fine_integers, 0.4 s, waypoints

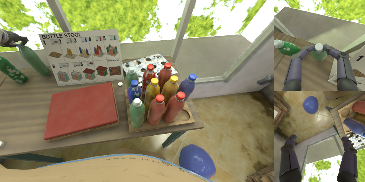R 332 -402 1128, 14 -5 -99, 29 96 0, 126, tips 0 -74 146, 0 74 147. L 553 689 1040, 60 47 -65, 61 -79 0, 19, tips 0 17 146, 0 -18 146. Base. Head 7 55. Camera 91 11 1385, 57 7 -82, 13 -99 0
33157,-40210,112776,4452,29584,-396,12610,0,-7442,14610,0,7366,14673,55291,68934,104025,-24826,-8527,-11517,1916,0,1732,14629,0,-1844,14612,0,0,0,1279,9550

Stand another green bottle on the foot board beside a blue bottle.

33149,-40221,112773,4455,29580,-363,12610,0,-7436,14613,0,7360,14675,54821,66806,120090,-25083,-7986,-11754,422,0,752,14295,0,-453,14089,5,-1,-1,1277,9548
